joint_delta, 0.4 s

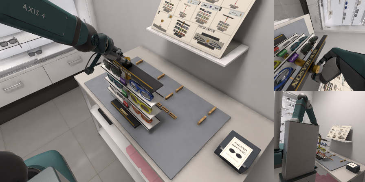R joints 65 3 128 -3 -66, 254 -473 342, -30 -66 -69, 95 -29 -13, 17, tips 15 23 124, 15 67 125, 7 44 74. Torso joints 719. Base. Camera -196 -159 712, 54 -44 -71, -66 -75 -3

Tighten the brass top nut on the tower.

R521531398670815483t501513498i502488497m500500497 B500500500
